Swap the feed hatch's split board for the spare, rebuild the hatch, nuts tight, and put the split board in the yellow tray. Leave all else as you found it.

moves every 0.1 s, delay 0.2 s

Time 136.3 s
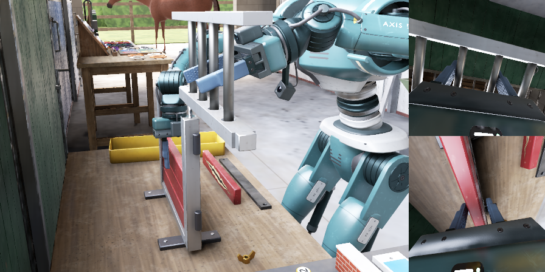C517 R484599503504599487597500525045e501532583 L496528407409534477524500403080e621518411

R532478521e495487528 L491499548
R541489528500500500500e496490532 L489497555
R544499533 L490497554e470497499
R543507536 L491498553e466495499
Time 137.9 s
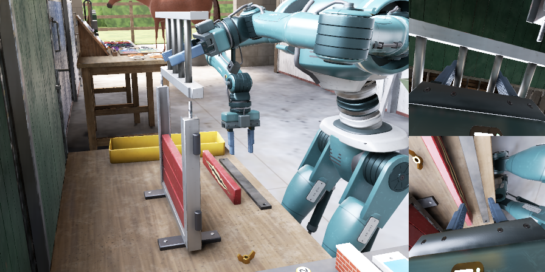C517 R531612558503599486597500525050e509534634 L480530486409535477525500403080e559513426

L493503543e471501537
L497512524e486505518
L500522505
L501526497
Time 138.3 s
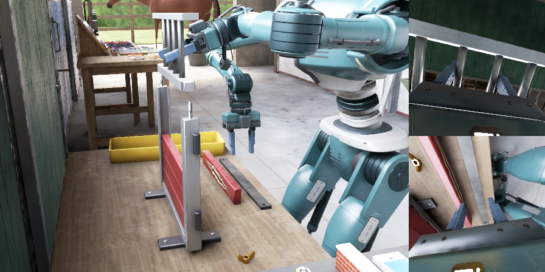C517 R531612559504599487597500525050e510534635 L476531505409535477525500403080e543512443

L502521499
L502510501
hold
hold
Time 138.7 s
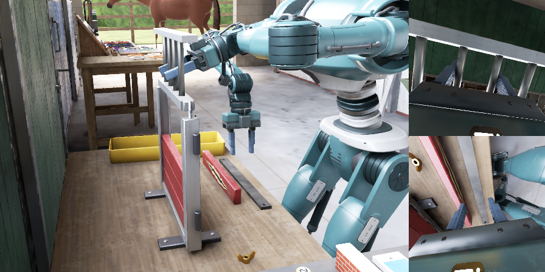C517 R531612558504599487597500525050e510534635 L476542505409535477524500403080e542518444

hold
hold
L501497500
R501500500
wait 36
L501499500
L501501500
L501504500
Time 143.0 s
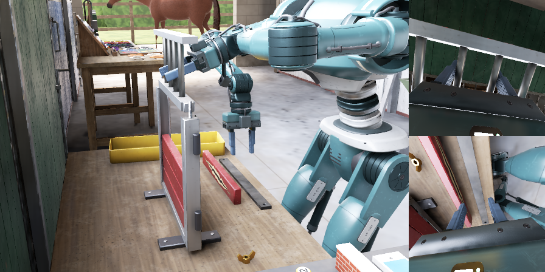C517 R531612558504599487597500525050e510534635 L476542505409535477524500403080e542518444

L501505500
L501506501
L501506501
hold
